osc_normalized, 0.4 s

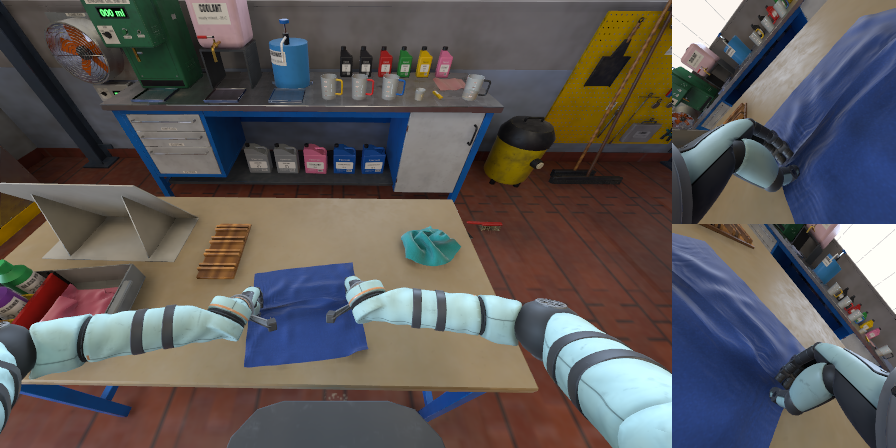R 415 -39 861, 0 1 -100, 99 12 0, 6, tips 13 32 102, 17 49 103, 3 52 103. L 384 205 861, 0 0 -100, -99 -12 0, 10, tips 13 -30 103, 18 -51 104, 4 -53 104. Base. Head 0 45. Camera 84 1 1505, 69 0 -72, 0 -100 0

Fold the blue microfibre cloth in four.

[0.000, -0.001, 0.006, 0.000, 0.000, 0.000, 0.37, -0.004, -0.057, 0.008, 0.003, 0.046, 0.007, 0.000, 0.039, 0.010, 0.000, 0.000, 0.000, 0.000, 0.000, 0.000, 0.37, 0.001, 0.045, 0.002, -0.001, -0.032, 0.004, 0.000, -0.020, -0.001, 0.000, 0.000, 0.000, 0.000, 0.000]
